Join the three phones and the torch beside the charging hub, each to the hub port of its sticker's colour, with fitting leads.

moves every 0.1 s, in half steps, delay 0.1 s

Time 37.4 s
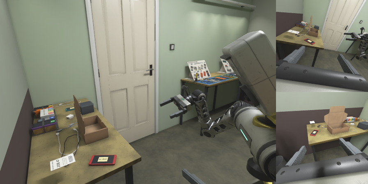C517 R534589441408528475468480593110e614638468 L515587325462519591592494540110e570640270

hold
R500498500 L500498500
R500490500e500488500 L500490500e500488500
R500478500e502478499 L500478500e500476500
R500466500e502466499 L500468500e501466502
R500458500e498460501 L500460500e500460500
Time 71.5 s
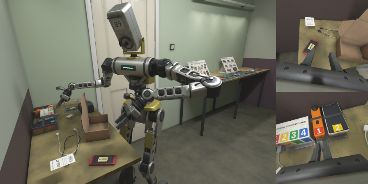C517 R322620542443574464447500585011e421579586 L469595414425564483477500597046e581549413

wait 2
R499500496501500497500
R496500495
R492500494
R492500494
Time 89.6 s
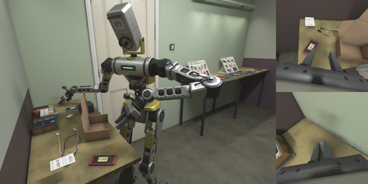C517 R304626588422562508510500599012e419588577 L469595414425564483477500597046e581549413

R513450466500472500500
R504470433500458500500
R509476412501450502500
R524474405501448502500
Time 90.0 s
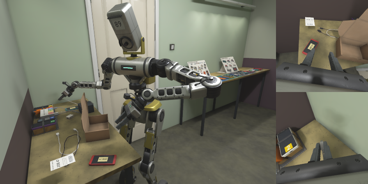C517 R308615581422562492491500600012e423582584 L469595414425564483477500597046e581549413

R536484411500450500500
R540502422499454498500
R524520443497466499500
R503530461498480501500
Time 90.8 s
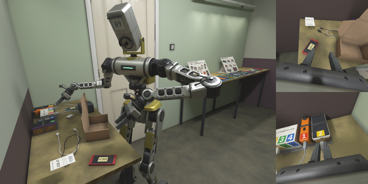C517 R314619555433562458447500585012e422581585 L469595414425564483477500597046e581549413

hold
hold
R497500499
R494500496502500499500
R492500494
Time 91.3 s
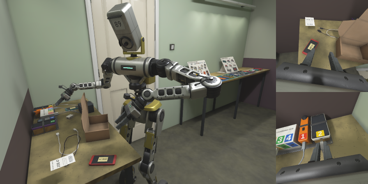C517 R313619555434562458447500585012e421581585 L469595414425564483477500597046e581549413

R492500494
R490500495
R489498493
R489498493
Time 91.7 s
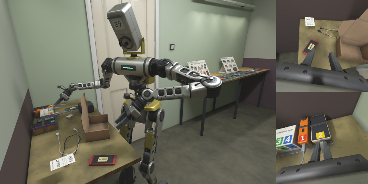C517 R311620554434563458447500585012e419580584 L469595414425564483477500597046e581549413

R486498490
R481498490
R478498486498500505500
R476498485
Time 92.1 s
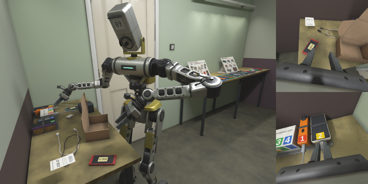C517 R311620554435564459447500585012e418580584 L470595415425564483477500597046e581549413

R472498482496502508500
R468498482
R465498479496500508500
R462498477
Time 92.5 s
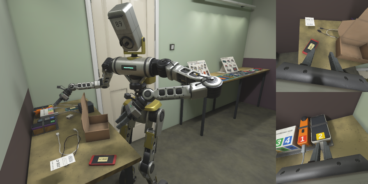C517 R311620553434563459447500585012e418580583 L470595415425564483478500597046e581549413

R462498477497502510500
R496506499500500500500
hold
hold
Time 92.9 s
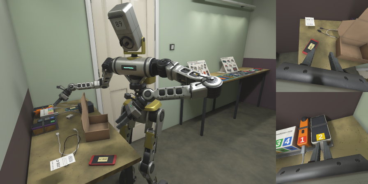C517 R310620553434563458447500585012e417580584 L470595414425564483477500597046e581549413

R494506496
R495506498
hold
hold
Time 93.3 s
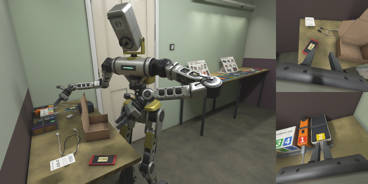C517 R310620553434562458446501584012e418580583 L469595414425564483477500597046e581549413

R497506499
R498506501
hold
hold
R500502500500500500500
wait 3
R498502501500500500512
hold
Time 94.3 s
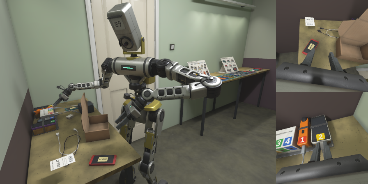C517 R310620553434562458447501585012e418580584 L469595414425564483477500597046e581549413

R500500500
hold
R503494501
R508478506502500499500
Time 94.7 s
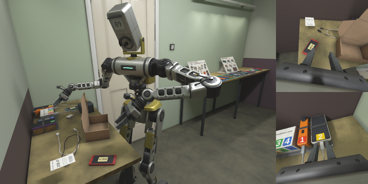C517 R310619553434562458447501585024e418580584 L469595414425564483477500597046e581549413

R520462503505502496500
R538450482507506489500
R552452456510512481500
R556472429514516474500e491482510
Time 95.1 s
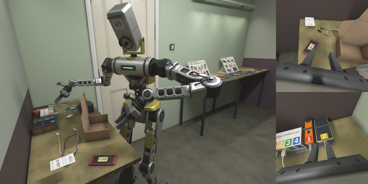C517 R316611551437568463449500586024e421576588 L469595414425564483477500597046e581549413

R555490410515520469500
R555494404514522467500
R558494405513522466500
R562496406512524462500
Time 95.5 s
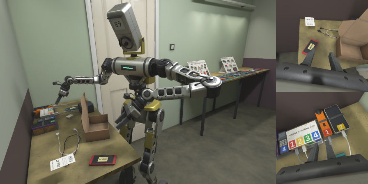C517 R329608531450584480463500593024e415573588 L469595414425564483477500597046e581549413

R567498408509526461500
R573500413509528459500
R579500419507530455500e415452445
R583502428505532454500
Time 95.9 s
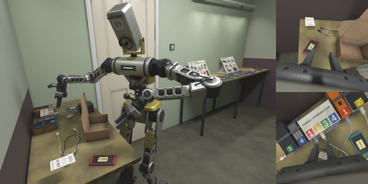C517 R345607512474597495482500598024e396567578 L469595414425564483477500597046e581549413

R585506434503534454500
R585508436499536456500
R586510431494538460500
R585516423494540470500e490534453
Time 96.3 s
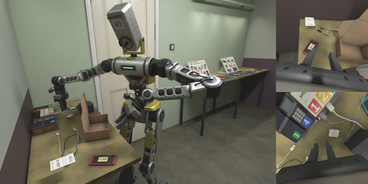C517 R363608498506600500508499600024e383559567 L469595414425564483477500597046e581549413

R581522416497542484500e498550446
R572526411499544498500e506566434
R564528410501542508500e509564425
R555528415505540515500e505546418
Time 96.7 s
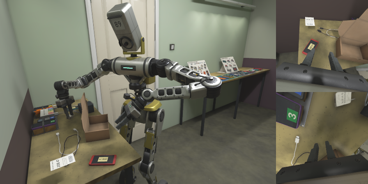C517 R380614479513599495539499592024e382570554 L469595414425564483477500597046e581549413

R544526427508536516500e500528417
R531520444507526514500e498514435
R520512467505516509500
R510506486
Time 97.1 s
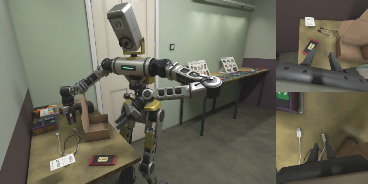C517 R389619465501600499559500580024e383578537 L469595414425564483477500597046e581549413

hold
hold
hold
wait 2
R497500499
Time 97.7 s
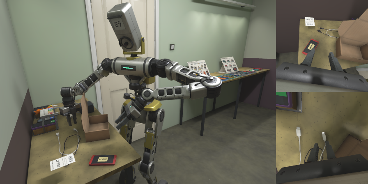C517 R390619464501600499561500580024e383579535 L469595414425564483477500597046e581549413

hold
hold
R500520506500502500500
R501540510500504500500
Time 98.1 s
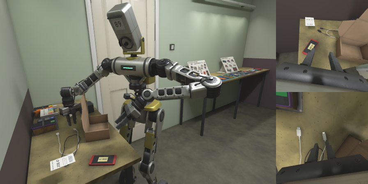C517 R389619464501600499561500579024e383579534 L469595414425564483477500597046e581549413

R500546513500504500500
R500542513
R501536510
R500528506
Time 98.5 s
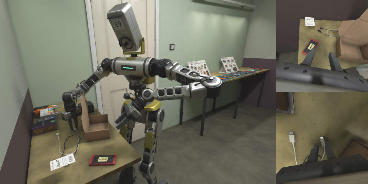C517 R390629466501600499562500578024e385580538 L469595414425564483477500597046e581549413

R501516504
hold
hold
R500500500500502500476
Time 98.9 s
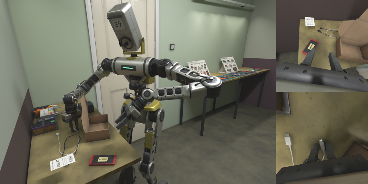C517 R390632467501600499562500578024e386581539 L469595414425564483477500597046e581549413

hold
R500502500500500500500
hold
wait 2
R489484504500498500500
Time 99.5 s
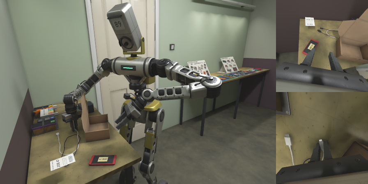C517 R390632467501600499563500578012e386581539 L469595414425564483477500597046e581549413

R475470509500494500500
R465468515500480500500
R459476523500466500500
R458482525500460500500
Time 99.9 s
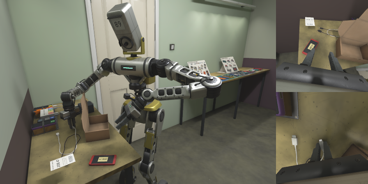C517 R385627469501600500557500582012e383577541 L469595414425564483477500597046e581549413

R460486525500460500500
R463488522500458500500
R467488520500454500500
R471490519500452500500
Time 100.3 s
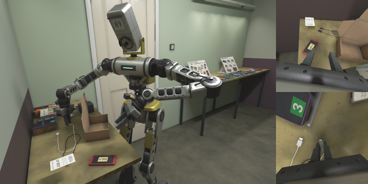C517 R376624474501600500529500596012e380570547 L469595414425564483477500597046e581549413

R474490518500450500500
R476492517500448500500
R477492514500448500500
R477492514501448502500
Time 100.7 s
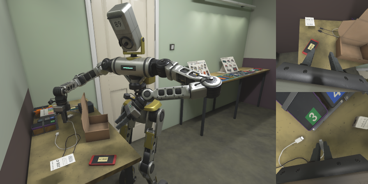C517 R370622478501600500491500600012e378565550 L469595414425564483477500597046e581549413

R476492515501450502500
R475494513500456500500
R472498510500464500500
R469506509500480500500
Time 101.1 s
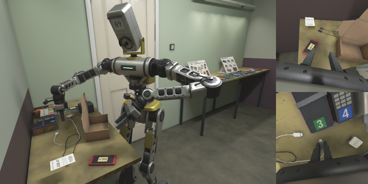C517 R365620481500600500455500589012e377561552 L469595414425564483477500597046e581549413

R470510504500494500500
R482508502500498500500
hold
hold
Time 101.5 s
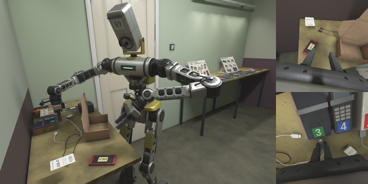C517 R359621482501600500447500585012e377560552 L469595414425564483477500597046e581549413

hold
hold
hold
hold
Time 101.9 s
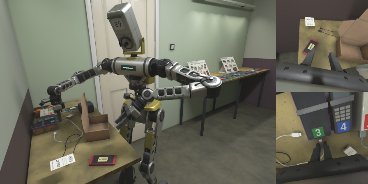C517 R359621483500600500447500585012e377560552 L469595414425564483477500597046e581549413

R497498497
R492498494
R492500494
R494500496
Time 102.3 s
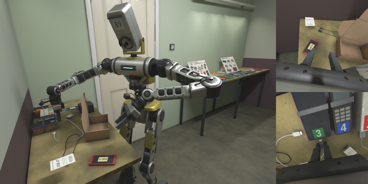C517 R358621482500600500447500585012e376561551 L469595414425564483477500597046e581549413

R494498496
R492498494
R489498493
R487498492
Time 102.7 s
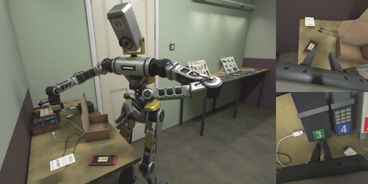C517 R358621482501600501447500585012e376561550 L469595414425564483477500597046e581549413

R483498489498500505500
R478500486
R476500485494502506500
R472500482493502509500
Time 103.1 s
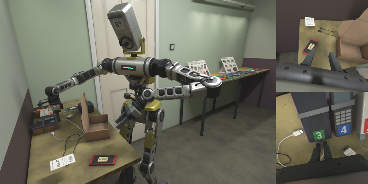C517 R357621481502600502446499584012e376562549 L470595415425564483477500597046e581549413

R468500482
R465500479493502509500
R465500479
R497504497500500500500
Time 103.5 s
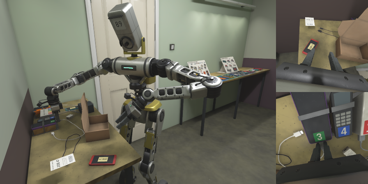C517 R357621481501600502446499584012e376562548 L470595415425564483477500597046e581549413

hold
R497504497
hold
hold
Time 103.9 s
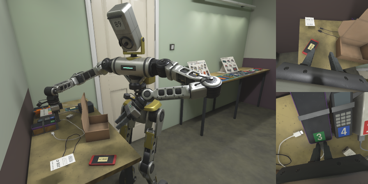C517 R357621481502600503446499584012e376562548 L469595414425564483477500597046e581549413

hold
R497504497
R499504498
R500504500
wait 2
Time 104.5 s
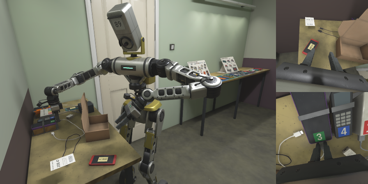C517 R357621481501600502446499584012e376562549 L469595414425564483477500597046e581549413

R500504500500500500512
hold
hold
hold
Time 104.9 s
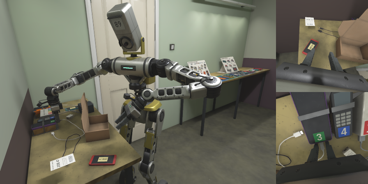C517 R356622481501600502446499584024e376562549 L469595414425564483477500597046e581549413

R505488502499500498500
R515466505
R522446490494496506500
R524436455484490521500
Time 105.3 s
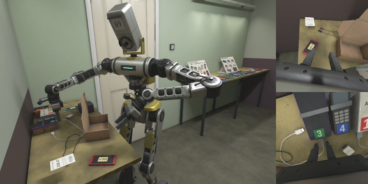C517 R359615480500600500445500584024e376559551 L469595414425564483477500597046e581549413

R524442417477486531497
R518456390472482540500
R515470376466478542500
R515476376463474541500
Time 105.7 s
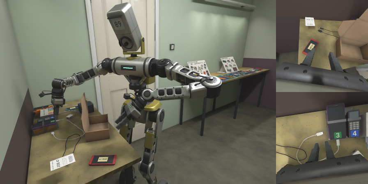C517 R363606462477595481436500577021e375562545 L469595414425564483477500597046e581549413

R515486380462470537500
R517500386463466532500
R516518397463460528500
R515532405466454523500
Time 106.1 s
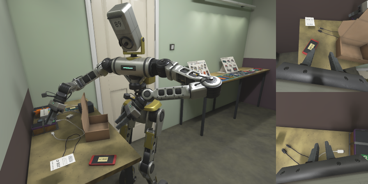C517 R367603436463577449420501559021e378570535 L469595414425564483477500597046e581549413

R516542414468452518500
R520548419469450513500
R537546425475446507500
R563540433486444503500e489482457
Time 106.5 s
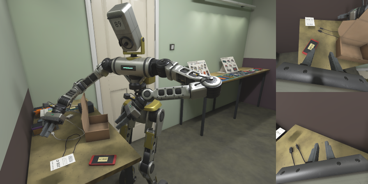C517 R372612416479558421403500526021e381576533 L469595414425564483477500597046e581549413

R583526447501446502500
R599514467519452500500
R594506484526462501500
R571502492522472503500
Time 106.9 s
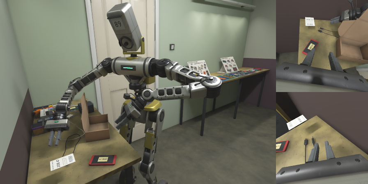C517 R392617406510562422401500488021e379570521 L469595414425564483477500597046e581549413

R542502498513484502500
R515500501506494500500
R503500501
hold
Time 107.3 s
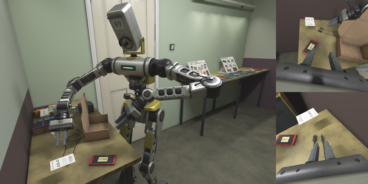C517 R399617406516569429403500477021e379568515 L469595414425564483477500597046e581549413

hold
R504514486507504502500
R507528472514506504500
R510536462517508505500
R509538461517508505500
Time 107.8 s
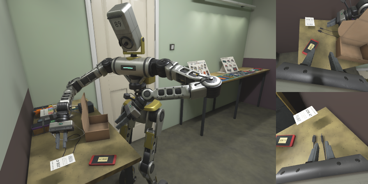C517 R400620403514573433402500480021e381569510 L469595414425564483477500597046e581549413

R508536468511504502500
R504528475506502500500
R504524482
R503520484
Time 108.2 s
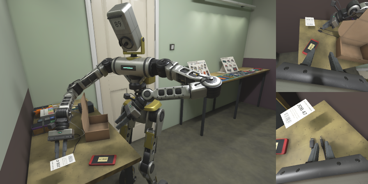C517 R402628395511579439401500483021e387571499 L469595414425564483477500597046e581549413

R501514491
hold
hold
R500502500500500500479
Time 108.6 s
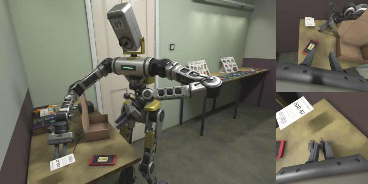C517 R402630393510579439401500483021e389572497 L469595414425564483477500597046e581549413

hold
hold
hold
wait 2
R502478499
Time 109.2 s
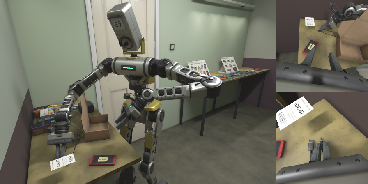C517 R402630393510579439401500484009e389572497 L469595414425564483477500597046e581549413

R499452503
R487432517504502501500
R478434540511502502500
R459454570520502503500
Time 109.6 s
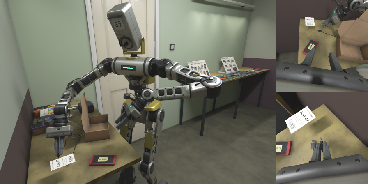C517 R401620396509580441401500484009e385568499 L469595414425564483477500597046e581549413

R445478596529504503500
R441490610529510503500
R444490613526518501500
R451490615519530500500e469466581
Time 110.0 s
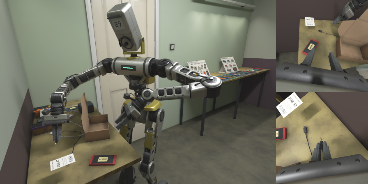C517 R389614417504590457400500491009e377561510 L469595414425564483477500597046e581549413

R458488617515540499500e476468587
R465486616508550499500
R469484615502556499500
R467486616498556501500
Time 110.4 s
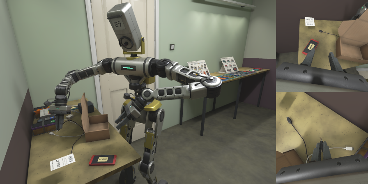C517 R380611442492593465403500523009e371555530 L469595414425564483477500597046e581549413

R463490617495556504500
R460498614491552505500
R456502611488546508500
R450508611485540512500
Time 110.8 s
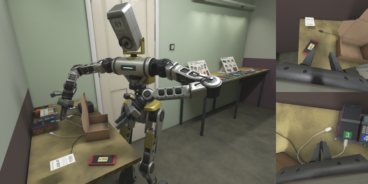C517 R372609468475591466420500560009e373546553 L469595414425564483477500597046e581549413

R448512610484536514500
R446514604485534518500
R449516595487530517500
R456522567490522514500
